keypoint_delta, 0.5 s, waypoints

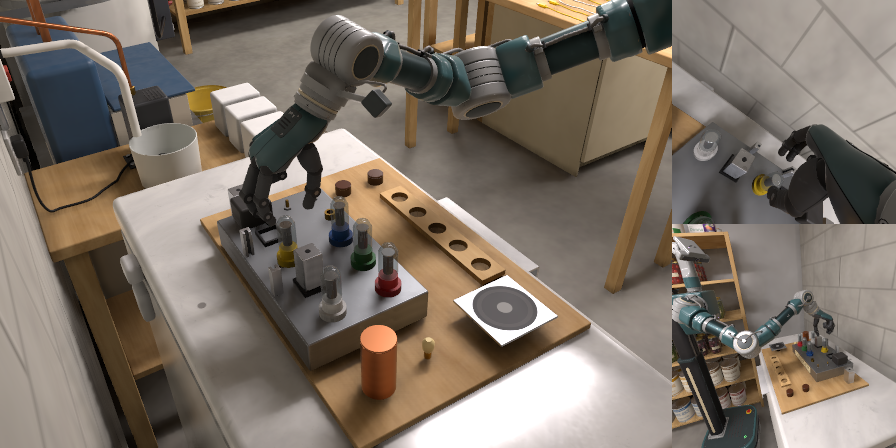R -87 486 695, -2 100 0, -87 -2 -50, 45, tips 16 17 124, 23 76 125, 5 76 125, -10 40 62, -22 39 56. Base. Camera 652, -3 60 80, 100 4 0

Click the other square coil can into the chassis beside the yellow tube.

R407543666500498497508500502t500500500i500500500m501501500r500500504l500500504 B500500500
